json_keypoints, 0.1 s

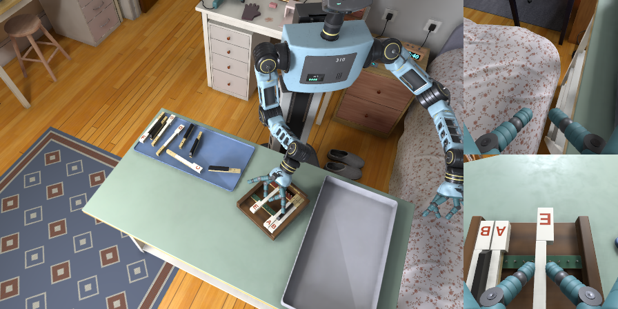R 507 -269 91, 44 -54 -72, -77 -63 1, 112, tips 19 -88 118, 19 88 118, -19 12 132, -19 -13 132. L 663 368 124, 70 -15 -69, -20 -98 1, 112, tips 19 88 119, 19 -88 119, -19 -17 132, -19 17 131. Base. Camera 1061 -457 1254, -55 5 -83, 9 100 0
{"right": {"points": [453.9, -203.6, 177.0, 557.6, -227.0, 90.7, 455.7, -310.4, 91.4], "thumb": [18.6, -87.7, 118.5], "index": [18.6, 88.3, 118.2], "middle": [-18.6, 11.6, 131.8], "ring": [-18.6, -12.6, 132.4]}, "left": {"points": [578.4, 385.7, 207.6, 649.4, 303.3, 124.6, 676.2, 432.2, 123.8], "thumb": [18.6, 87.9, 118.5], "index": [18.6, -87.8, 118.6], "middle": [-18.6, -16.9, 131.5], "ring": [-18.6, 17.0, 131.2]}, "base": [0.0, 0.0, 0.000]}

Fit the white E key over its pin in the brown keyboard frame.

{"right": {"points": [453.3, -202.0, 174.4, 556.8, -225.6, 87.9, 454.7, -308.8, 88.7], "thumb": [18.6, -87.8, 118.4], "index": [18.6, 88.5, 118.0], "middle": [-18.6, -2.6, 125.7], "ring": [-18.6, 1.2, 126.5]}, "left": {"points": [578.3, 385.5, 207.7, 649.4, 303.1, 124.6, 676.1, 432.1, 124.0], "thumb": [18.6, 88.4, 118.9], "index": [18.6, -87.8, 118.7], "middle": [-18.6, -16.7, 131.5], "ring": [-18.6, 16.6, 131.1]}}
